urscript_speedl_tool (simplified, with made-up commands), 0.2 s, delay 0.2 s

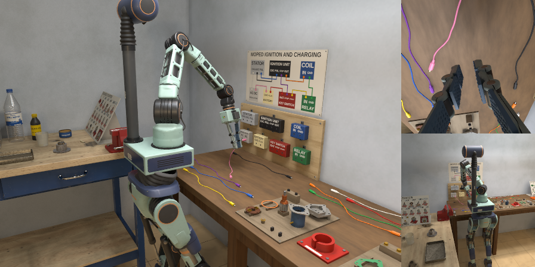R 191 457 1553, 22 94 -26, 77 -1 63, 21. Base. Camera 599, 0 25 97, 100 0 0

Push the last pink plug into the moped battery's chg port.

speedl(in_tool([-0.107, -0.127, 0.112, 0.35, 0.01, 1.00]), a=5)
rq_move(216)
set_base([0.000, 0.000, 0.00])
